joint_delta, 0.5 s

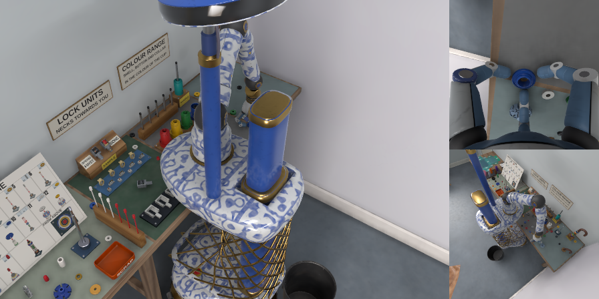R joints 68 54 -12 114 38 16 -100, 138 -395 0, 0 0 -100, 98 -22 0, 48, tips 0 -32 133, 28 16 133, -27 16 133. Torso joints 584. Base. Camera -625 876 1376, 40 -56 -72, -81 -58 0

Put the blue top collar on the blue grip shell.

R499501500500500500501484t500509500i492496500m507496500 B500500500
